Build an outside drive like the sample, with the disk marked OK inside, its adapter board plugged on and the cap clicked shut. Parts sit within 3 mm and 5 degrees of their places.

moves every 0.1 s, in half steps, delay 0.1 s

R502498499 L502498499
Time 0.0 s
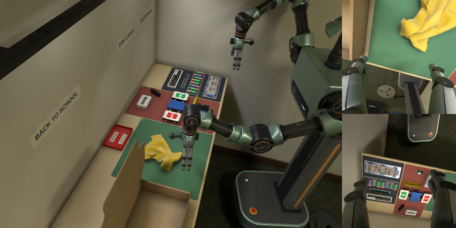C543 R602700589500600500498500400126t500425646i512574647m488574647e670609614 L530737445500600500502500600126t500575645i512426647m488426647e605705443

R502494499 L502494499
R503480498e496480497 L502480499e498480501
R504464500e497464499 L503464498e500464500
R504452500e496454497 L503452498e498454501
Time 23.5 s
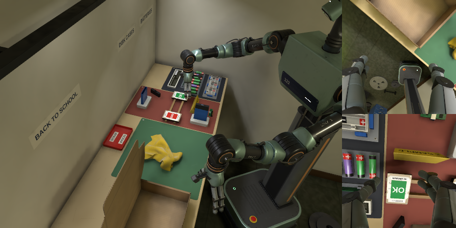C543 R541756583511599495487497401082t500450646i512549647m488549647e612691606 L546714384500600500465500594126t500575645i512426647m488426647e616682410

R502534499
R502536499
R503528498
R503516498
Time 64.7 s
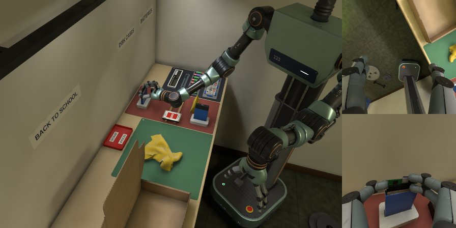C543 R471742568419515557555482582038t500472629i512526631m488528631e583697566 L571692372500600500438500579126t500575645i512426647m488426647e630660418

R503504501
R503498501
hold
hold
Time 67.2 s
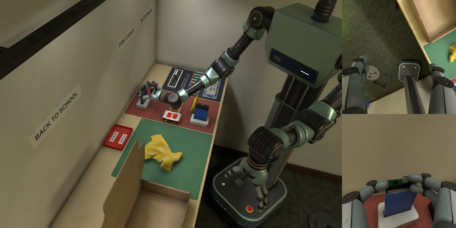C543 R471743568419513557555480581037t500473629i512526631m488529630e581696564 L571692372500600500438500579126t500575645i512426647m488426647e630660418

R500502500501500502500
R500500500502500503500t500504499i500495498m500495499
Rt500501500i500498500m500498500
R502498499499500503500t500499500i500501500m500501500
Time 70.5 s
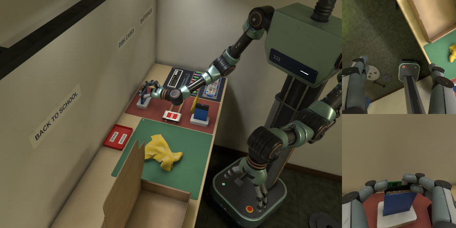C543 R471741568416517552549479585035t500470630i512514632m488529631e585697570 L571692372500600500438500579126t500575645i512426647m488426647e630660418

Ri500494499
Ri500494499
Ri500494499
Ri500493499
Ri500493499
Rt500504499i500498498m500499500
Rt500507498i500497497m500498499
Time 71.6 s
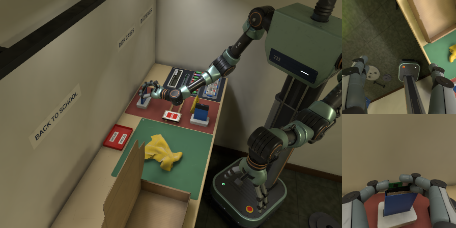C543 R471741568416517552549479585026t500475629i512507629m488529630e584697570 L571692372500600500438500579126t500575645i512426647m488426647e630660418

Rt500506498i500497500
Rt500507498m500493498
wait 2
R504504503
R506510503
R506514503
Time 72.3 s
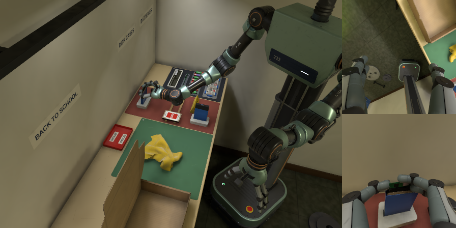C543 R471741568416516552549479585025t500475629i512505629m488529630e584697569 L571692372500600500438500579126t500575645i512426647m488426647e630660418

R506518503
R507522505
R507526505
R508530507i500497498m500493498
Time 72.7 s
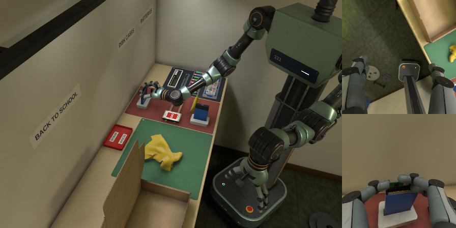C543 R471741568416515552549479585025t500476629i512505630m488530630e584697568 L571692372500600500438500579126t500575645i512426647m488426647e630660418

R508534507498500497500
R511538508
R511544508
R512548509
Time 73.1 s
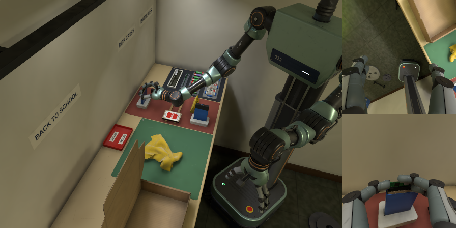C543 R471742567416514552549478584025t500476629i512506629m488531631e583697567 L572692371500600500438500579126t500575645i512426647m488426647e630660418

R496504505499500498500
hold
hold
Ri500499500
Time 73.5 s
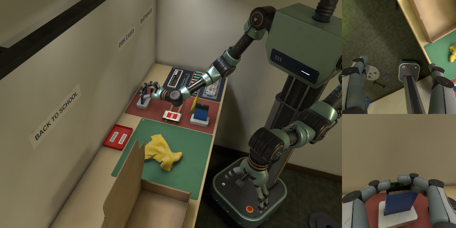C543 R470742568416515553549478584024t500477629i512504628m488531631e583697568 L570692372500600500438500579126t500575645i512426647m488426647e630660418

hold
hold
hold
hold
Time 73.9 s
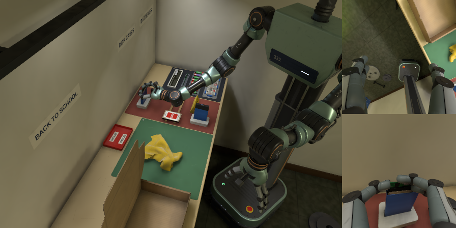C543 R470741568416515553549478584024t500477629i512504628m488531631e584697568 L571692372500600500438500579126t500575645i512426647m488426647e630660418

R502500503
R502496503
R502490503
R502486503
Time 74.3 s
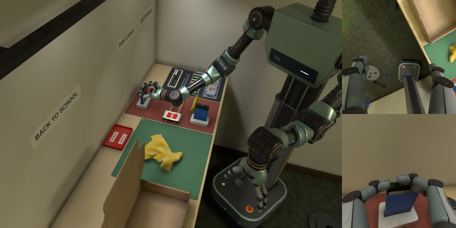C543 R470741568416515553549478584023t500477629i512503628m488531631e584697569 L570692372500600500438500579126t500575645i512426647m488426647e630660418

Ri500499501
hold
Ri500499500m500492498
Ri500499499m500491498
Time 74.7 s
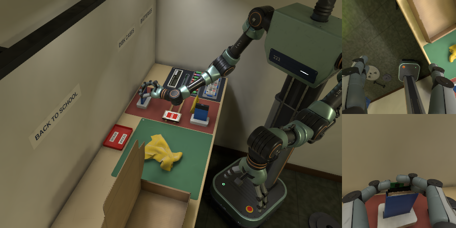C543 R470740568416515553549478584023t500477629i512503629m488530631e584697569 L570692372500600500438500579126t500575645i512426647m488426647e630660418

Rt500506497
R502500499
R503504498t500505498m500493498
Rt500501499m500497499
Rt500499500i500501500m500501500
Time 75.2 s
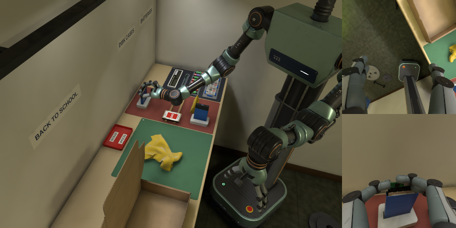C543 R470741568416515553549478584022t500477629i512502628m488530631e584697568 L571692372500600500438500579126t500575645i512426647m488426647e630660418

R502498499t500497500i500503500m500502500
Rt500496500i500504501m500504503
Rt500495500i500505501m500505505
Rt500490501i500521501m500512514
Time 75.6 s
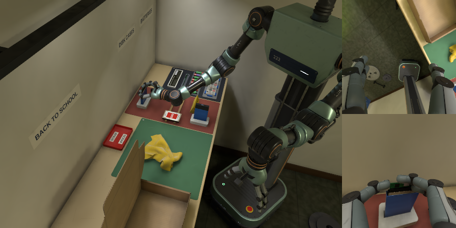C543 R470741568416515552549478584029t500473629i512505628m488533632e584697568 L570692372500600500438500579126t500575645i512426647m488426647e630660418

Rt500490505i500525506m500508512
Rt500493504i500524505m500507510
Ri500516504m500506506
hold
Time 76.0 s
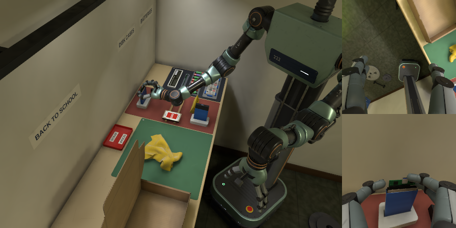C543 R470741568416515552549478584056t500464633i512529634m488544646e584697568 L571692372500600500438500579126t500575645i512426647m488426647e630660418

Rm500504502
Rm500501501
hold
Rm500498500
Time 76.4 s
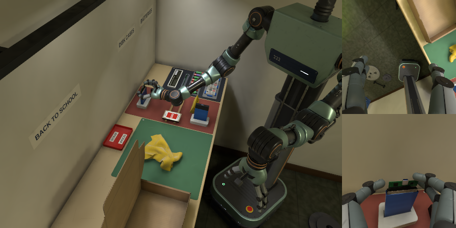C543 R470741568416515552549478584062t500464634i512535634m488550649e584697568 L571692372500600500438500579126t500575645i512426647m488426647e630660418

Rm500497499
Rm500496499
Rm500496499
Rm500496499
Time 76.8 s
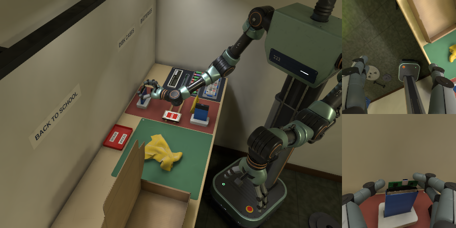C543 R470741568416515552549478584061t500464634i512535634m488548648e584697569 L570692372500600500438500579126t500575645i512426647m488426647e630660418

Rm500496499
hold
Rm500497499
hold
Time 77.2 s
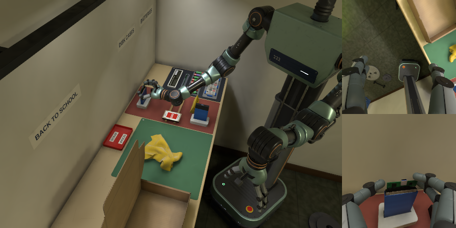C543 R470741568416515552549478585060t500463633i512535634m488546647e584697569 L571692372500600500438500579126t500575645i512426647m488426647e630660418

hold
Rt500501500
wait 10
Rm500498500
Rm500498501
hold
hold
hold
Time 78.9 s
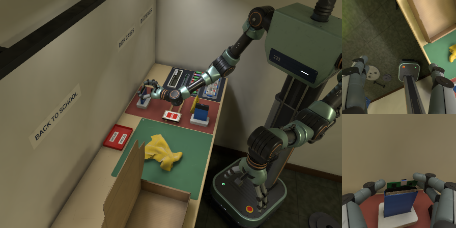C543 R470741568416515552549478585059t500464633i512535634m488546647e584697569 L571692372500600500438500579126t500575645i512426647m488426647e630660418

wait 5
Rm500497499
hold
hold
hold
Rm500498500
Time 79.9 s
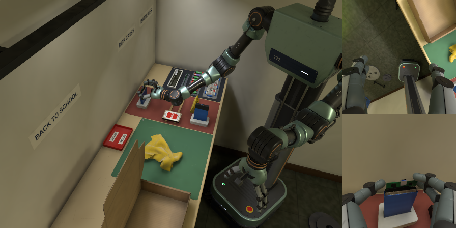C543 R470741568416515552549478585059t500464633i512535634m488545646e584697569 L571692372500600500438500579126t500575645i512426647m488426647e630660418

R503496501
R504490500
R507480501499498503500
R512472514498488508500
R517468527494474515500m500499500
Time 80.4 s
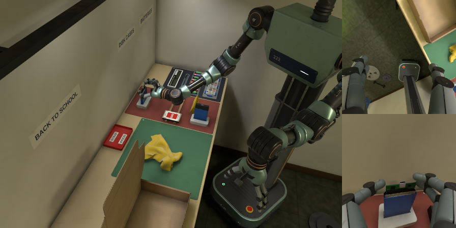C543 R471738568414514549546480586058t500464633i512535634m488544646e587697573 L570692372500600500438500579126t500575645i512426647m488426647e630660418

R526476538491454517500
R528488542484440512500i500496496m500495494
R528502537478438498500t500509496i500488496m500488484 L504498503
R523510528477440483500m500488485
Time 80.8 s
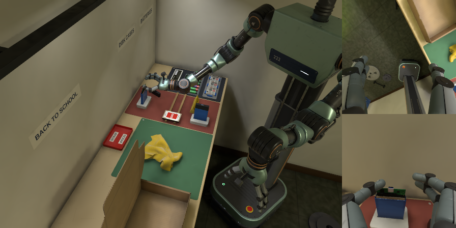C543 R476735576401511510509493599051t500466633i512531632m488538641e595687601 L571692372500600500438500579126t500575645i512426647m488426647e630660418

R516516521477450472500i500490499m500490490
R513516516478460464500m500490497
R513514511482470464500t500502500i500496500m500493499
R511512508486480467500t500502500m500495500
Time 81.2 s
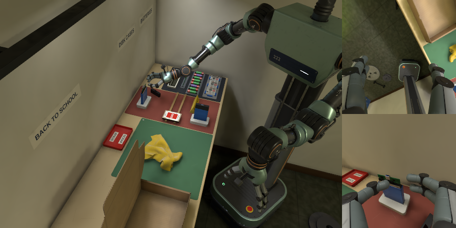C543 R479740579409533476478511597033t500473629i512521631m488525631e589669617 L570692372500600500438500579126t500575645i512426647m488426647e630660418

R509508504491488471500t500505500m500495500
R508506502493490472500t500505500m500499500
R505506502493490472500t500502500m500498500
R505512509496496461500i500499500
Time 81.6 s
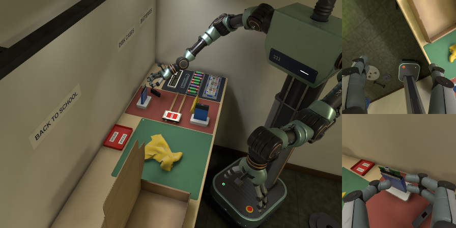C543 R481742579421551465473522594026t500478629i512520631m488522631e583660621 L571692372500600500438500579126t500575645i512426647m488426647e630660418

R508518514498502448500t500501499i500497499m500496499
R510516513500508452500t500499500i500499500m500499500
R510510513503512464500t500502499i500499499m500498499
R509508516504516470500t500501500i500502500m500500501
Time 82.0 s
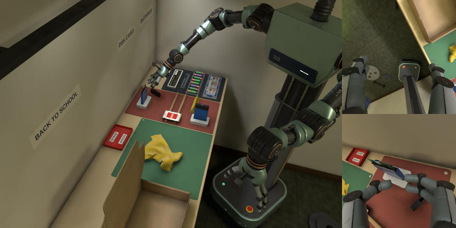C543 R482747582441574469486529595024t500478629i512518630m488520630e576654621 L570692372500600500438500579126t500575645i512426647m488426647e630660418

R508508514505516472500m500500501
R510512517507526468500t500500501m500500501
R514518524508540461500
R515524526511552462500m500500499
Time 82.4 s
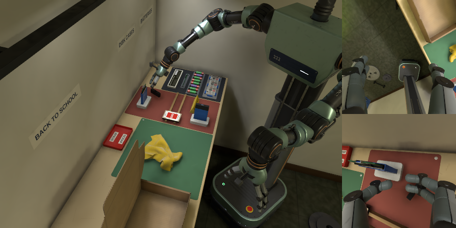C543 R484751587456589484513524596024t500479629i512520630m488520631e574656618 L571692372500600500438500579126t500575645i512426647m488426647e630660418

R518526524515558466500
R519524522517558472500
R520520519517552477500
R518514511514538483500
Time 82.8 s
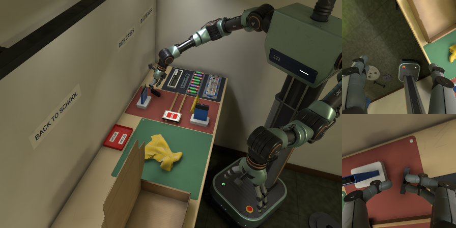C543 R488757592475596508554507584025t500479630i512520630m488520630e573668609 L570692372500600500438500579126t500575645i512426647m488426647e630660418

R515508506509526491500
R508502502505514497500
hold
R504498500
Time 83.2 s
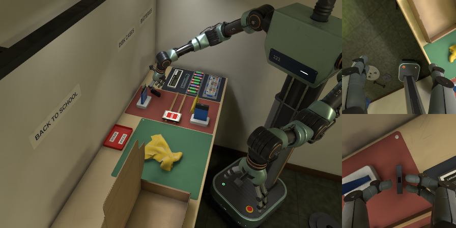C543 R489758593481597515565501576025t500479630i512520630m488520630e572672605 L570692372500600500438500579126t500575645i512426647m488426647e630660418

hold
hold
hold
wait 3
R504512500502500499500
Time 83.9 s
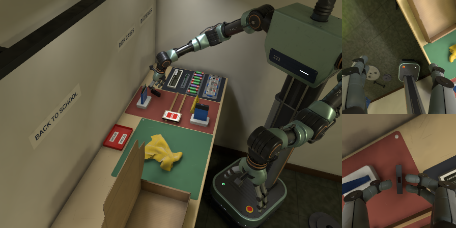C543 R490759593481597515565501576025t500479630i512520630m488520630e572672605 L570692372500600500438500579126t500575645i512426647m488426647e630660418

R504526500
R503534498499500498500
R502534499
R503528498
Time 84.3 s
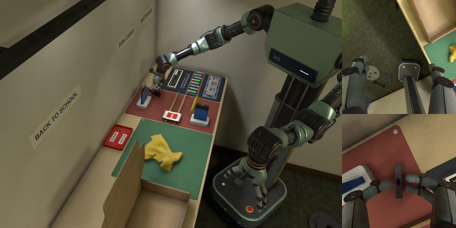C543 R490766593482597516564500576025t500479630i512520630m488520630e572677599 L570692372500600500438500579126t500575645i512426647m488426647e630660418

R503518498
hold
R504498500
hold
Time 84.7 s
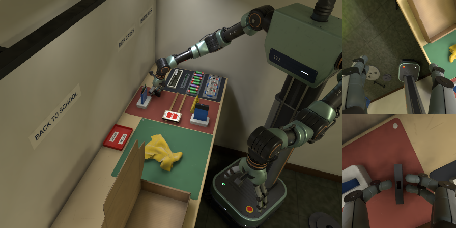C543 R490769593482597516564500576025t500479630i512520630m488520630e572678598 L570692372500600500438500579126t500575645i512426647m488426647e630660418

R503498501t500505500i500496501m500496501
hold
Rt500505500i500495500m500495500
Rt500503500i500495500m500494500
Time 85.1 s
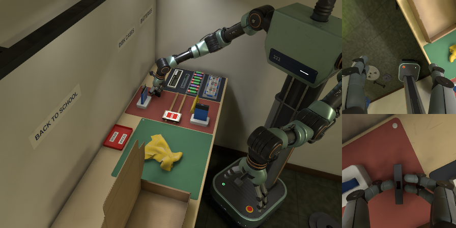C543 R490769593482597516564500576017t500483630i512517631m488517631e572678598 L570692372500600500438500579126t500575645i512426647m488426647e630660418

Rt500503500i500495500m500494500
Rt500503500i500495500m500495500
Rt500499499i500499499m500499499
Rt500503497i500497498m500496498
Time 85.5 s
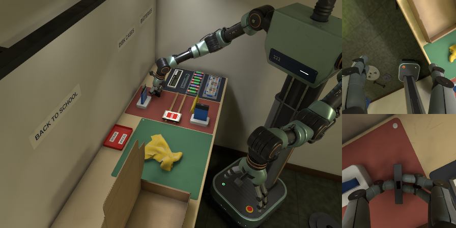C543 R490769593482597516564500576012t500484630i512513631m488513631e572678598 L571692372500600500438500579126t500575645i512426647m488426647e630660418

Rt500508494i500493496m500493496
Rt500512492i500491494m500490494
Rt500511494i500491495
R502490499t500512494i500490496m500490495
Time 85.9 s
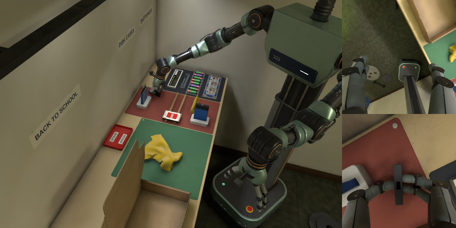C543 R490769593482597516564500576009t500485628i512512629m488511630e572678598 L570692372500600500438500579126t500575645i512426647m488426647e630660418

R503484501i500491496
R503478501
R504472500
R503468501
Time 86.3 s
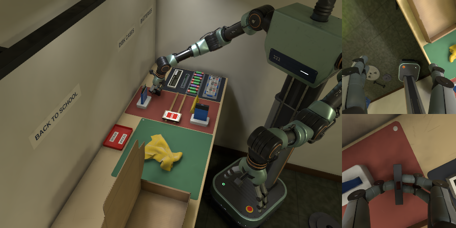C543 R490765593482597516564500576009t500485629i512512630m488511630e572676601 L570692372500600500438500579126t500575645i512426647m488426647e630660418

R502470499
R502480499
hold
hold
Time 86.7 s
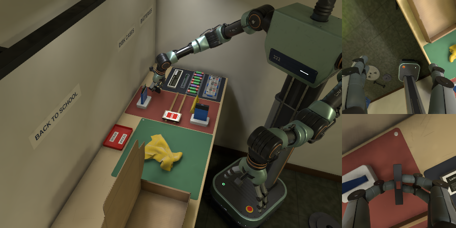C543 R490761593482597516564500576009t500485629i512512630m488511630e572674603 L570692372500600500438500579126t500575645i512426647m488426647e630660418

hold
R502490499502492499500
R501480497504480500500
R497464495508464498500
R491448491511450496500
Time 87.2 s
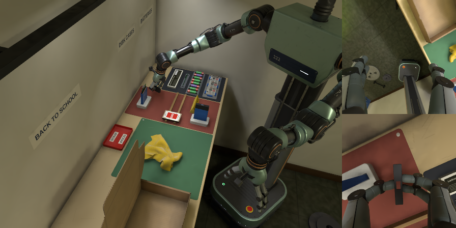C543 R490759593481597516556497583009t500485629i512512630m488511630e572672605 L570692372500600500438500579126t500575645i512426647m488426647e630660418

R484438488513438495500
R479430482513430495500
R475428480512428493500
R473432481511428491500
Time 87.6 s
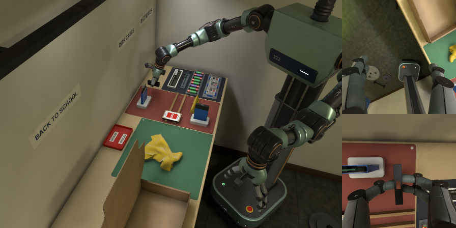C543 R485745589477596515511487599009t500485629i512512630m488511630e569664610 L570692372500600500438500579126t500575645i512426647m488426647e630660418

R472438479510428490500
R475448480508432489500
R480462481503436489500
R483474478499436489500
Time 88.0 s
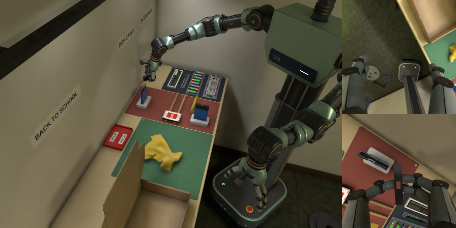C543 R479733585478597510459482589009t500485629i512512630m488511630e564660608 L570692372500600500438500579126t500575645i512426647m488426647e630660418

R487488473495438491500
R491496468492440491500
R492504465488444491500
R489508465484446493500
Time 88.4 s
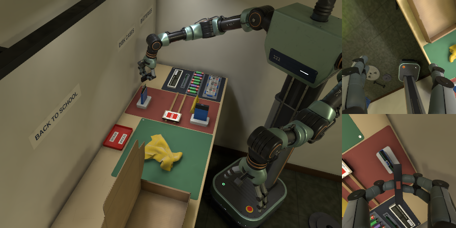C543 R476732578484599496422490562009t500485629i512512630m488511630e561663602 L570692372500600500438500579126t500575645i512426647m488426647e630660418

R490510466484450495500
R494508469485458497500
R498504476488470500500
R500502484493480499500
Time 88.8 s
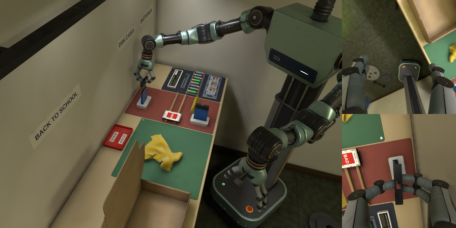C543 R473734571492598480406499533009t500485629i512512630m488511630e557666594 L570692372500600500438500579126t500575645i512426647m488426647e630660418

R503500494497490499500
hold
hold
R503498501
R503500501
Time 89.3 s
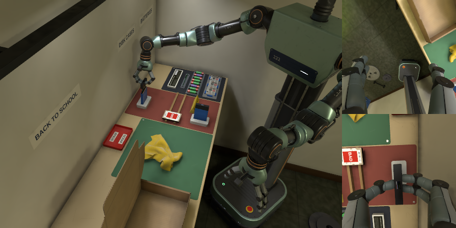C543 R473735569494597477404500527009t500485629i512512630m488511630e556666592 L570692372500600500438500579126t500575645i512426647m488426647e630660418

R504504500
R504508500
R504508500
R502506499
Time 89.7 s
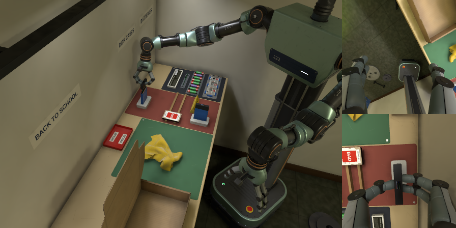C543 R473737569494597477404500527009t500485629i512512630m488511630e556667591 L570692372500600500438500579126t500575645i512426647m488426647e630660418

R503506501
R504506500
R504506500
R504508500
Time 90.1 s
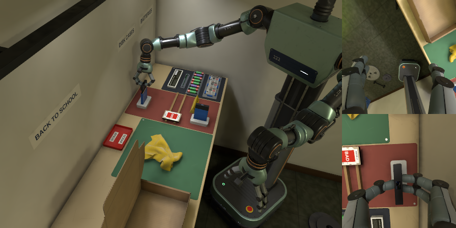C543 R473739569494597477404500527009t500485629i512512630m488511630e555668590 L570692372500600500438500579126t500575645i512426647m488426647e630660418

R503506501
R503506501
R504506500
R504508500t500511494i500490495m500489494
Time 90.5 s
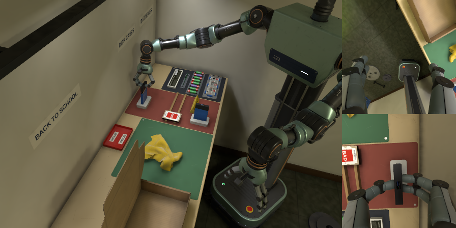C543 R473741570494597477404500527009t500485629i512512630m488511630e555668589 L570692372500600500438500579126t500575645i512426647m488426647e630660418

R504508500
R504506500
R503504501
R503506501
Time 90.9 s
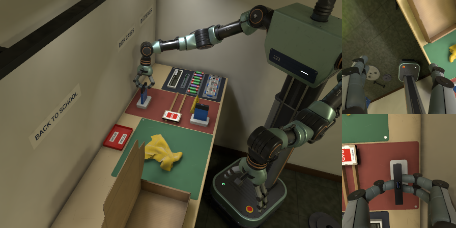C543 R473743570494597477404500527009t500485629i512512630m488511630e555669588 L570692372500600500438500579126t500575645i512426647m488426647e630660418

R503506498
R504496500
R504496500
hold
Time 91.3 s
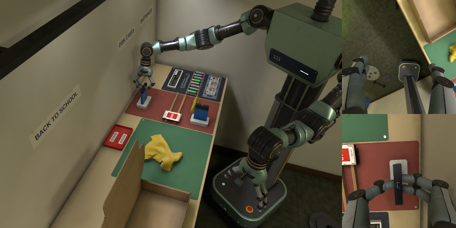C543 R473744570494597477404500527009t500485629i512511630m488511630e555669587 L571692372500600500438500579126t500575645i512426647m488426647e630660418

hold
hold
hold
hold
R504500500
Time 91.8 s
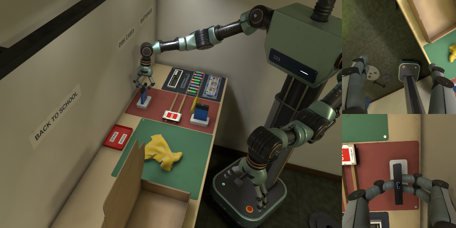C543 R473744570494597477404500527009t500485629i512511630m488511630e555669587 L570692372500600500438500579126t500575645i512426647m488426647e630660418

R506504499
R506510499
R506514499
R509518500
R509522500
